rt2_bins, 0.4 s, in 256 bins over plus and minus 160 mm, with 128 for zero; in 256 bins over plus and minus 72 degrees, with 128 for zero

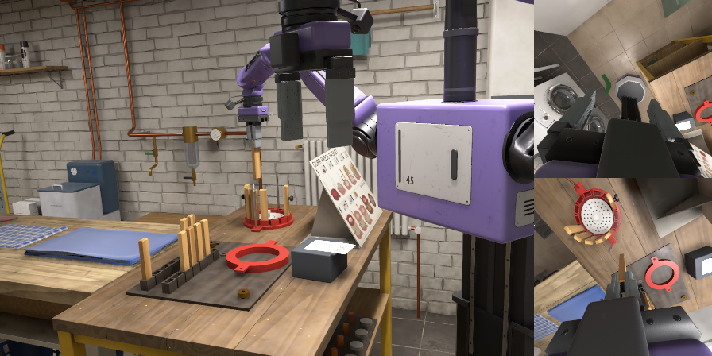R 167 -725 310, 1 1 -100, -34 94 1, 11. L 536 211 436, 0 0 -100, 0 -100 0, 94. Base. Camera 849 698 494, -44 -88 -19, -89 46 -6

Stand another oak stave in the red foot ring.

0 70 107 103 128 129 122 255 128 128 128 128 128 128 0 128 128 128
